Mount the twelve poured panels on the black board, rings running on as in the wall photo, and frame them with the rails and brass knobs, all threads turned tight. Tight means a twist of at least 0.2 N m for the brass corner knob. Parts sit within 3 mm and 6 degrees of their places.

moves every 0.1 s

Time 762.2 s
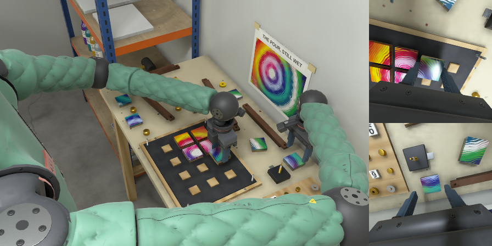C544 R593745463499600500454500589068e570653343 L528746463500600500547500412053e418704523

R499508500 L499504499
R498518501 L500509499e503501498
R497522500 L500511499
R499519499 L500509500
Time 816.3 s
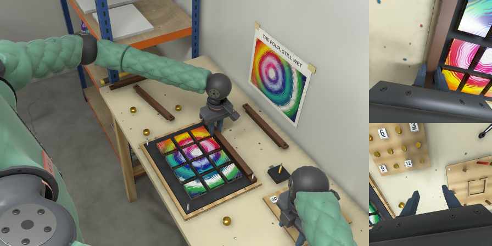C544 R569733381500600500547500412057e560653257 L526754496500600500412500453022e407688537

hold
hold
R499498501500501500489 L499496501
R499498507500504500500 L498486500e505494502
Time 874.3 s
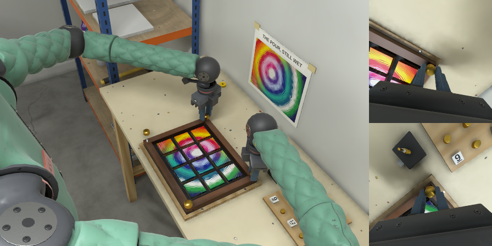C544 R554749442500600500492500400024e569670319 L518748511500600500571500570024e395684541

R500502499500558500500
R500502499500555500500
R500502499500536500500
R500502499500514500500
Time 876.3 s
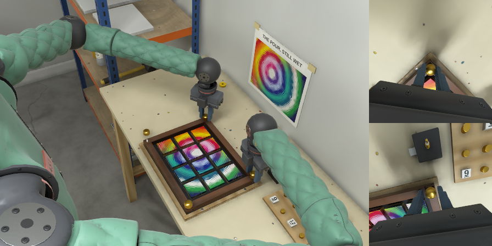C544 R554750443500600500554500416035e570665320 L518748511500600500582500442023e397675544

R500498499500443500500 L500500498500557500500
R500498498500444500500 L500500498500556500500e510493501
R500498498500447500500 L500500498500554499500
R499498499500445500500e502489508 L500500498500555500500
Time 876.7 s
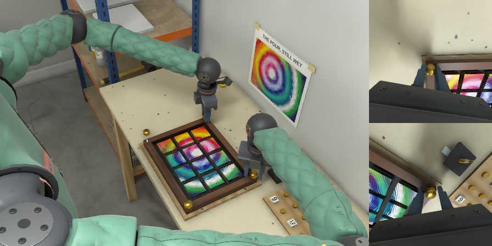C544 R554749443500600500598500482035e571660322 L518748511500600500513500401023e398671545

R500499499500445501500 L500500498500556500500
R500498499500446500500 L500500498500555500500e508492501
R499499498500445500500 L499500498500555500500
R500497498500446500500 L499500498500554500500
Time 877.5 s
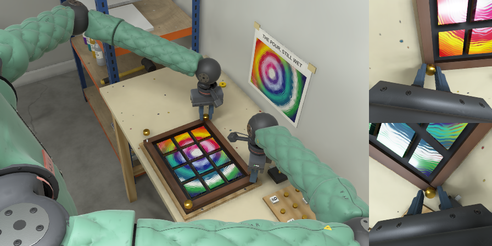C544 R554749442500600500511500599035e573650325 L518749510500600500400500494023e400663547

R499498499500446500500 L499500498500554500500
R500498499500445500500 L499500498500555500500
R500498498500445500500e500493509 L499500498500555500500
R499499498500445500500 L499500499500555500500
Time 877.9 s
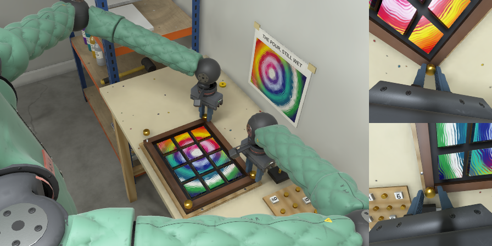C544 R554749442500600499435500576035e573646326 L518749510500600501427500568023e401660548

R500498499500447500500 L499500499500554500500e510495499
R500499499500450500500 L499500499500551500500
R500499498500467500500 L499500499500533500500
hold
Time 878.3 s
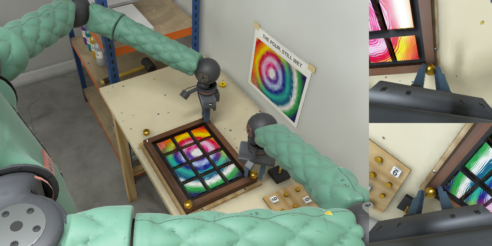C544 R554749442500600500402500520035e574644328 L518749511500600500485500599023e402657548

hold
hold
R500498499500500500465 L499500498500500500512
hold
hold
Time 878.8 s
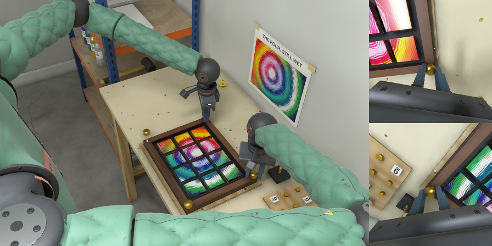C544 R554749442500600499402500518024e574643328 L518749511500600500487500599030e402657548

hold
R499499499500512500500 L500498499500487500500
R499499499500534500500e499507503 L500498499500466500500e507507497
R499499499501549500500 L499499499500451500500
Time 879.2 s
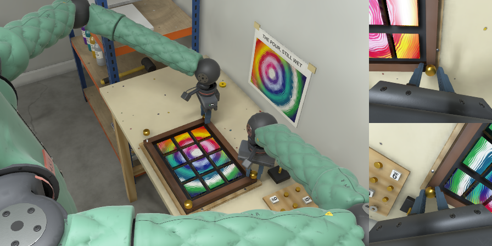C544 R554749442500600499409500540024e574644327 L518749510500600500464500593035e402658548

R499499499500553500500 L499498499500447500500
R499499499500554500500 L499498499500446500500e505509497
R499499499501554500500 L500498498500446500500
R500499499501555500500e498512502 L501497499500445500500
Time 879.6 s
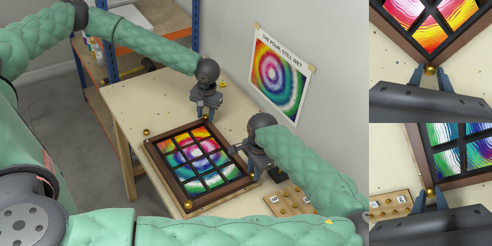C544 R554749442500600500465500594024e573648325 L518749511500600500408500539035e401661548

R500499499500555500500 L500498499500445501500
R499499499500554500500 L499499499500447500500
R499499499500554500500 L499499498500446500500e504510497
R499499499500553500500e498512503 L500498499500446500500
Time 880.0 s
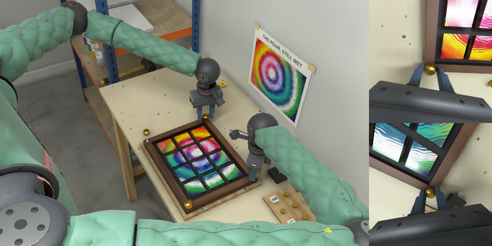C544 R554749442499600500545500590024e573652324 L518749511500600499408500460035e399664547

R500499499500554500500 L500498499500446500500
R500499499500554500500 L499498499500447500500
R500499499500554500500 L499498498500446501500
R500499499500555500500e497513502 L500498498500445501500e506511496
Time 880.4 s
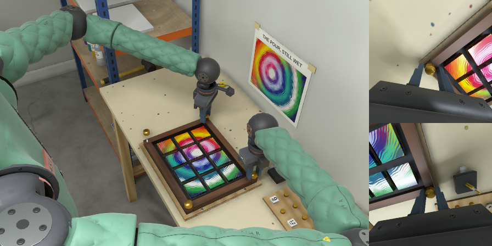C544 R554749442500600500595500530024e572657322 L518749510500600499465499406035e398669546

R500499499500555500500 L500499499501445500500
R499499499500554500500 L500498499501446500500
R499499499500555500500 L500499499500446500500e504512495
R499499499500555500500 L500498499500445500500
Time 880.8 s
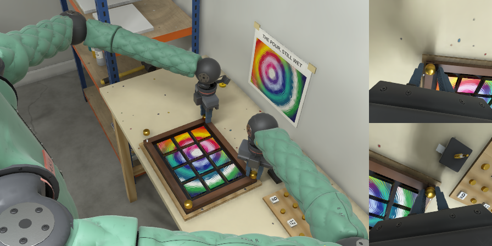C544 R554749442500600500587500450024e571661321 L518749511500600500545500411035e398672545

R499499499500555500500 L499498499500444500500
R499499499500557500500e496514503 L499498498500443500500e503513495
R499499499500557500500 L500498499500444500500
R499499499500557500500 L500498499500443500500
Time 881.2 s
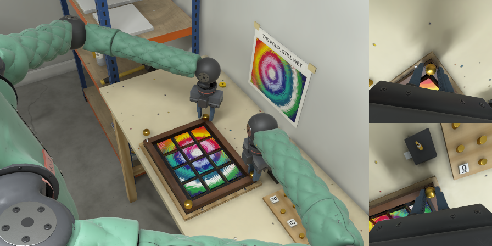C544 R554749442500600500521500402024e570667319 L518748511500600500596500473035e396677543

R499499499500557500500 L500499498501442500500e504514494
R499499499500557500500 L500498498501442500500
R499499499500557500500e495516503 L500498499500444500500
R499499499500544500500 L500498499500457500500
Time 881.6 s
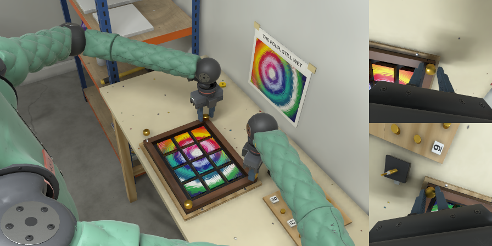C544 R554749442500600500441500420024e568673318 L518748511500600500583500555035e395682541

R499499499500522500500 L499498499501478500500
hold
hold
hold
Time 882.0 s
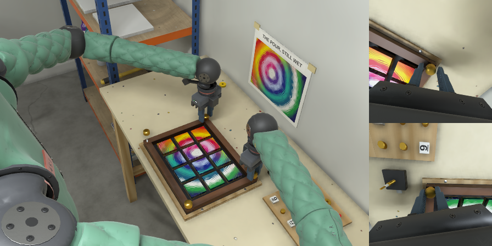C544 R554749442500600500426500433024e567675318 L518748511500600500571500570035e395684541

R499499499500500500511 L500498499500500500465
hold
hold
hold
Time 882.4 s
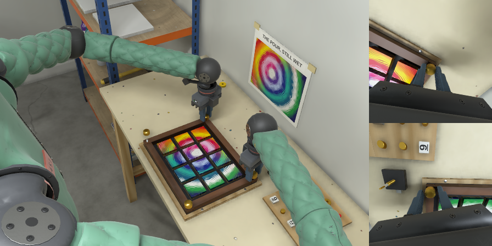C544 R554749443500600500426500433035e567675318 L518748511500600500571500570023e395684541

R500498498500487500500 L500499499500513500500e507497500
R500498498500465500500 L500499499500535500500
R500498499500450500500 L500499499500551500500
R500499499500444500500 L500499499500556500500e508489503
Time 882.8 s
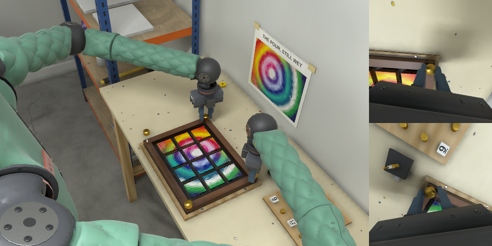C544 R554749442501600500472500404035e568672319 L518748511500600500597500522023e396681542

R500499499500442500500 L500499499500557500500
R500499499500443500500e504486507 L500499499500557500500
R500498499500443500500 L500499498500557500500
R500498499500443500500 L500499498500557500500e509490502
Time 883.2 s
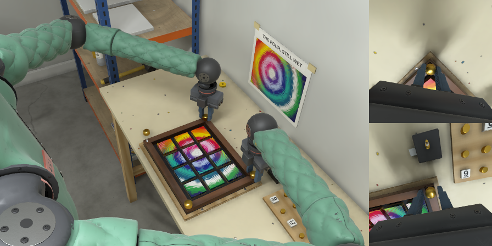C544 R554749442501600500554500416035e570665320 L518748511500600500582500442023e397676544

R499498499500443500500 L500499498500557500500
R500498498500444500500 L500499499500557500500
R500499498500446500500 L500499499500555500500
R499499499500446501500e502490508 L500499499500554500500e509492501
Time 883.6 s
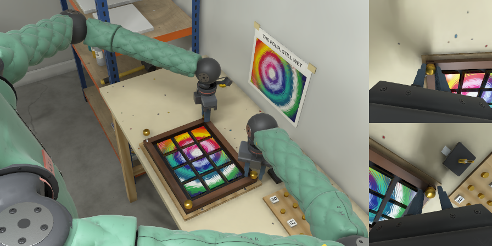C544 R554749442500600500598500483035e571660321 L518748511500600500512500401023e398671545

R499499499500446501500 L500499498500554500500
R500497499500445500500 L500499498500554500500
R499499498500446500500 L500499498500553500500e508495500
R500498499500445500500 L499499499500555500500
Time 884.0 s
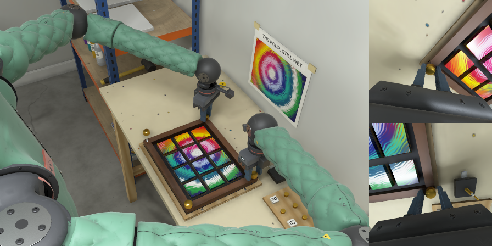C544 R554749442500600500580500560035e572655323 L518748511500600500437500423023e399667546

R500499498500447500500e501492509 L499499499500554500500e509493500
R500498499500445500500 L499499499500555500500
R499498499500446500500 L500499498500554500500
R499499499500446500500 L500499498500555500500e510493500
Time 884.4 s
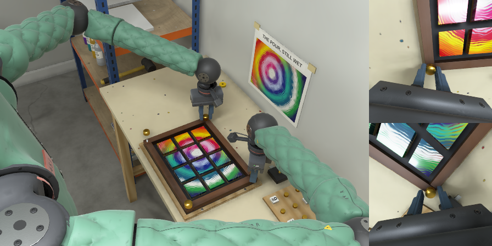C544 R554749442500600500511500599035e573650325 L518749511500600500400500494023e400663547

R499499499500446501500 L500499498500554500500
R500498499500446501500e500494509 L500499499500554500500
R500498499500445500500 L500499499500555500500
R500498498500446500500 L499499499500554500500
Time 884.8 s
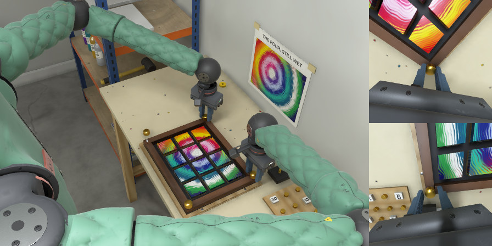C544 R554749442500600499436500576035e573647326 L518749511500600500427500568023e402659548

R499499498500445500500e500495508 L500499499500555500500
R500498499501447500500 L500499499500554500500e511494499
R500499499500458500500 L500499499500542500500
R500499499500478500500 L500499499500521500500
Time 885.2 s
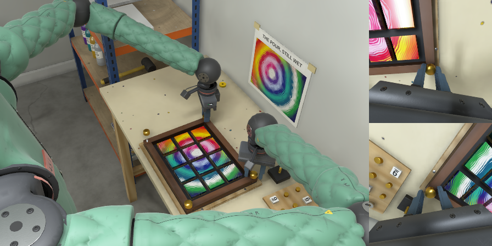C544 R554749442500600499402500520035e574643328 L518749511500600500485500599023e403656548

hold
hold
R499498498500501500465 L500499499500500500512
hold
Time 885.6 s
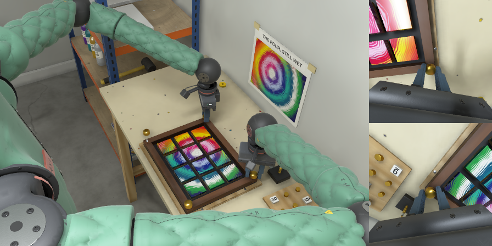C544 R554749442500600500402500518024e574643328 L518749511499600500487500599026e403656548

hold
L499498498
R500499499500504500500 L499497498500496499500
R500499499500522500500 L499497499500477499500
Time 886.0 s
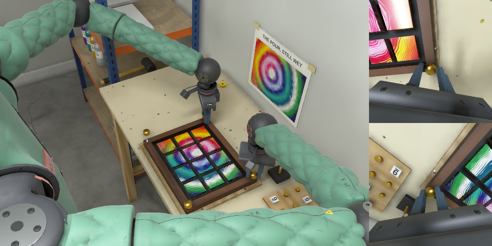C544 R554749442500600499403500525023e574643328 L518749511500600500481500598035e402656548

R500499499500542500500 L500498499500457500500
R500499499500552500500 L500499499500448501500e505510497
R500499499500554500500e499509501 L500499499501446500500
R500499499500555499500 L499499498501445500500
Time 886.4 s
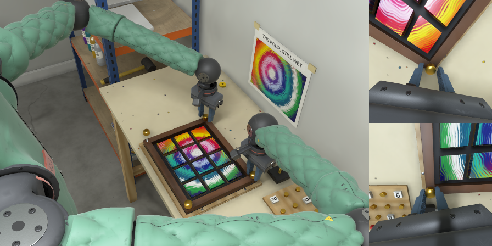C544 R554749442499600499448500585023e573646326 L518749511500600500417500556035e401659548

R500499499500554499500 L499499498500446500500
R500499499500554500500 L500498499500446500500e504508497
R499499499501554500500 L500498499500446500500
R499499499501554499500 L500498498500446500500
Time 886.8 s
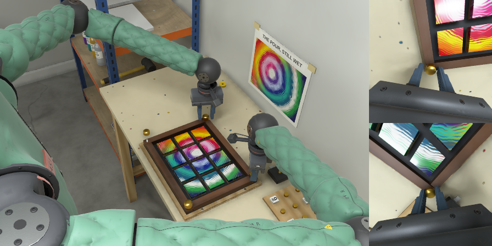C544 R554749442500600500526500597023e573650325 L518749511500600500402500479035e400663547

R499499499500554500500 L499499498500447500500
R499499499500554500500e498512502 L499498499500446500500e505511496
R499499499500555500500 L499499499500445500500
R499499499500554500500 L500498499500446500500
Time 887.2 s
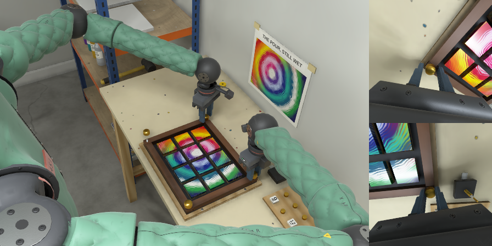C544 R554749442500600500588500548023e573654323 L518749510500600500447500415035e399667546

R499499499500555500500 L500499498500445500500e505511496
R500499499500555500500 L500498499500445500500
R500499499500554500500e497513502 L499498499500446500500
R500499499500554500500 L499499499500446500500
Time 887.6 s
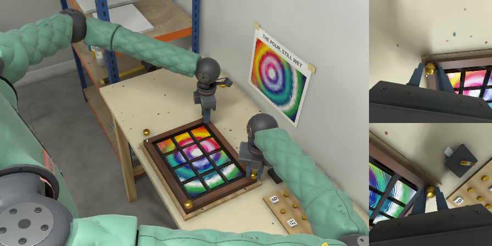C544 R554749442500600500595500469023e572659322 L518749511500600500526500403035e398671545

R500499499500555500500 L500498499500445500500
R500499499500556500500 L500499498500445500500e505512495
R500499499500557500500 L500498499500443500500
R500499499500556500500e496514503 L500499499500443500500
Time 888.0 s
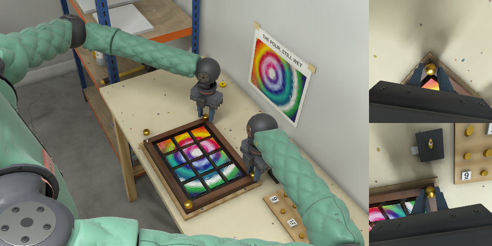C544 R554749442500600500541500409023e570665320 L518749511500600500589499454035e397675544

R500499499500557500500 L500499499500443500500
R500499499500557500500 L499498498500443500500e504512495
R500499499500557500500 L499498498500444500500
R500499499500557500500 L500498499500444500500
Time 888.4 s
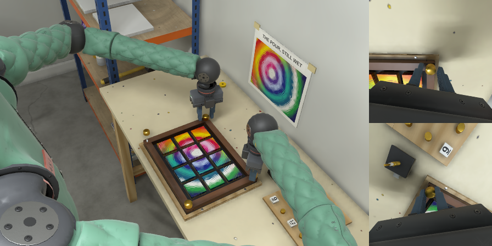C544 R554749442500600500458500409023e569671319 L518749511500600500593500537035e396680543

R500499498500552500500e495514503 L500499499500448500500
R500499498500533500500 L500499498500467500500
R500499498500513500500 L499498499501487500500
L499498499
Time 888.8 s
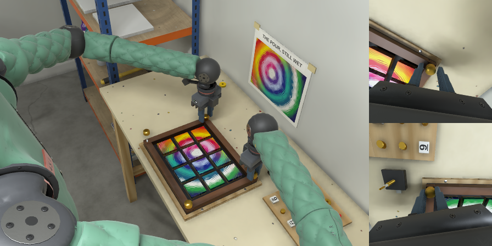C544 R554749442500600500426500433023e567674318 L518749511500600500571500571035e395684541

L500498499500500500500
hold
R500499498500500500512 L500498499500500500465
hold
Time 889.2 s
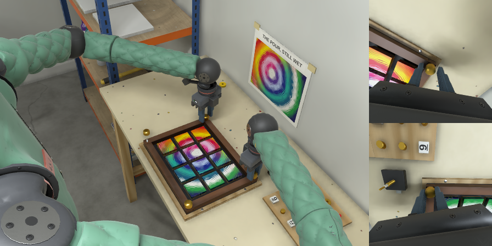C544 R554749442500600500426500433023e567674318 L518749511500600500571500571028e395684541

hold
hold
R499498499500495500500 L499499499500504500500
R499498499500476500500 L500499499500524500500e508495501
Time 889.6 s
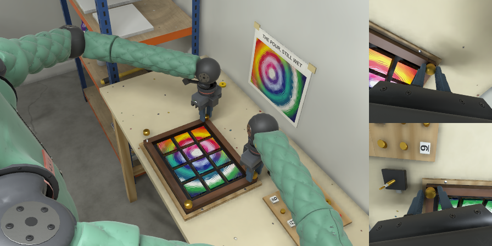C544 R554749442500600500431500428035e567674318 L518749511500600500575500566024e395684541

R499499499500455500500 L500499498500545500500
R499499499500445500500 L500499498500555500500
R500499499500443500500e504486509 L500499498500557500500e509490503
R500498499501443500500 L500499499500557500500
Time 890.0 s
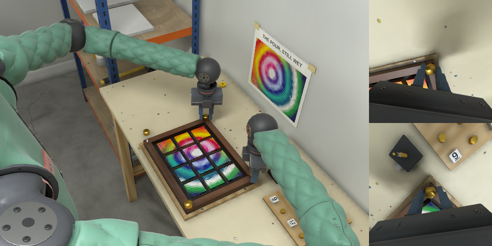C544 R554749442500600500504500400035e569669319 L518749511500600500600500491024e396679543

R500498499501443500500 L499499499500558500500
R499499499500442500500 L500499499500558500500e509490502
R500498499500442500500 L500499499500557500500
R500498499500444500500e503487507 L500499499500556499500
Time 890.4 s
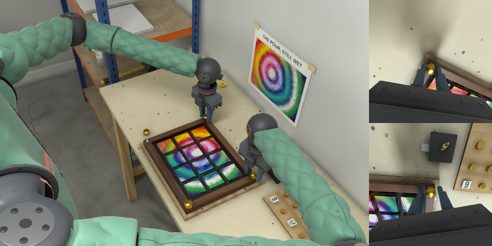C544 R554749442500600500578500437035e571663321 L518749511500600500559500420024e398673545

R500499498500445500500 L500499499500556499500
R499498499500445500500 L500499499500555500500e509492501
R499499499500445500500 L500499499500554500500
R500498499501446500500 L500499498500554500500
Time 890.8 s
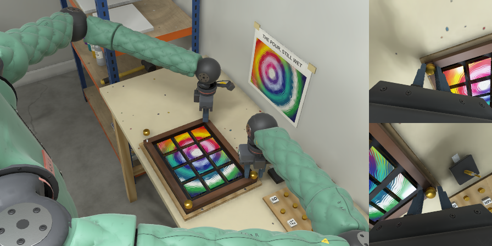C544 R554749443500600500599500514035e572657322 L518749511500600500482499402024e399669546

R500499498500446500500 L500499498500555500500e509494500
R500498498500446500500 L500499498500555500500
R499498499500446500500e501491509 L499499499500554500500
R499499499500445501500 L499499499500554500500
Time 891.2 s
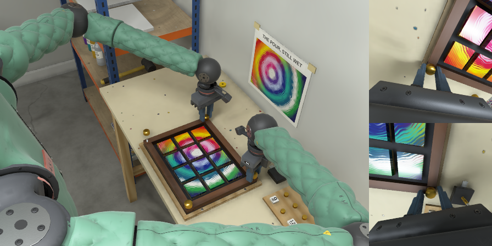C544 R554749442500600500558500581035e573653324 L518749511500600500416499446024e400666547

R500498499500446500500 L499499498500554500500e509493500
R499498498500446500500 L500499498500554500500
R499498499500446500500 L500499498500554500500
R499499499500445500500e500494510 L500499498500555500500e509494500
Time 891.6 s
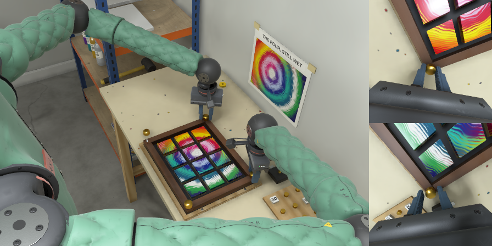C544 R554749442500600500481500598035e573649325 L518749511500600500403499523024e401662547

R500498499500446500500 L499499498500554500500
R500498498500446500500 L499499498500555500500
R500499498500446500500 L499499498500554500500
R500498499500445500500e500494510 L499499498500555500500e509494499
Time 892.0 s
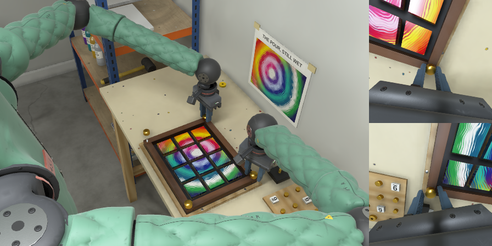C544 R554749442500600500416500554035e574645327 L518749511500600500450499587024e402659548

R499498499500450500500 L499499498500551500500
R499499499500468500500 L499499499500532500500
L499499499500512500500
R500498498500498500500
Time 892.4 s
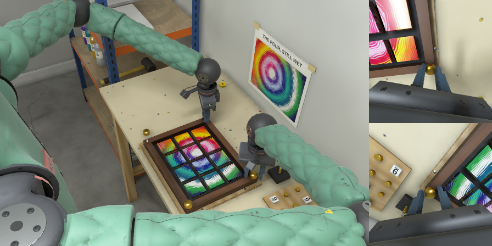C544 R554749442500600500402500518035e574643328 L518749511500600501487500599024e403656548

hold
hold
R499499499500500500465 L499499498500500500511
hold
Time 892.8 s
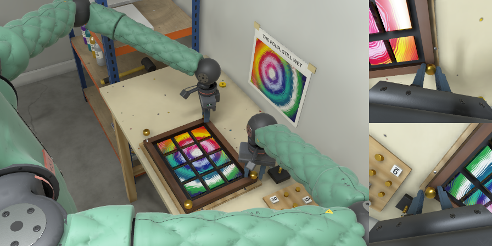C544 R554749442500600500402500518028e574643328 L518749510500600500487500599034e402656548

R500499499
hold
R500499499500504500500 L500497499500496500500
R500499499500523500500 L500498499500477500500
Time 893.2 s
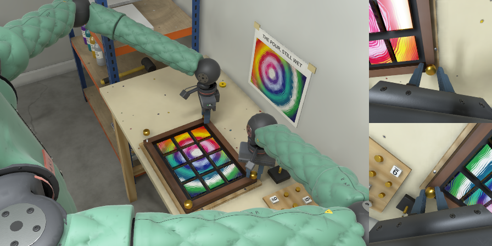C544 R554749442500600499403500524023e574643328 L518749510500600500481500598035e402657548

R500499499500543500500 L500498499500457500500e506508497
R500499499500553500500 L500499499500447500500
R500499499500555500500e499509501 L500498499500445500500
R500499499500553500500 L499499499500446500500
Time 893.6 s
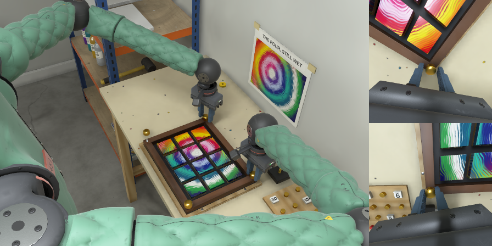C544 R554749442499600500447500585023e573646327 L518749511500600500418500557035e401660548

R500499499500554499500 L499499499500446500500e505509497
R500499499500555499500 L500498499500445500500
R500499499500555500500 L500498498500445500500
R500499499500554500500 L499499498500446500500
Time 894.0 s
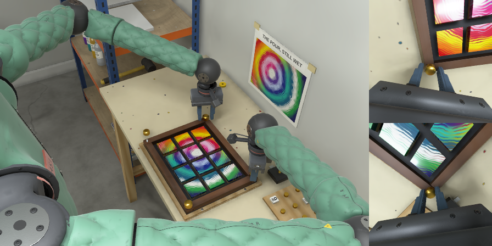C544 R554749442499600500525500597023e573650325 L518749510500600500402500479035e400663547

R500499499500555500500 L500498499500446500500e505510496
R500499499500555500500 L500498499500446501500
R500499498500554499500 L500498498500446501500
R500499498500553499500e498512502 L499499498501446500500e504511496
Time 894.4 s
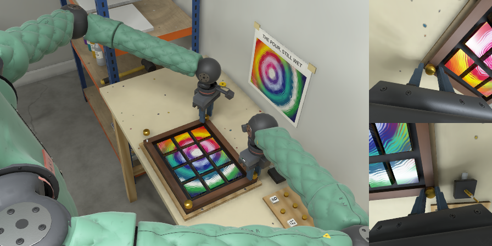C544 R554749442500600500587500549023e572655323 L518749510500600499447499415035e399667546

R500499499500554500500 L499499499501446500500
R500499499500555500500 L500498499500445500500
R500499499500555500500 L500498499500446500500e504511496
R500499498500555500500e497513503 L500498499500445500500
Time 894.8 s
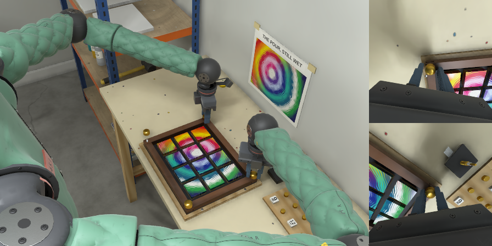C544 R554749442500600500595500469023e572659322 L518749511500600500526500403035e398671545

R500499498500554499500 L500498499500445500500
R499499498500555499500 L499499498500445500500
R499499499500557500500 L499499498500444500500e503513495
R499499499500558500500 L500499498501443500500
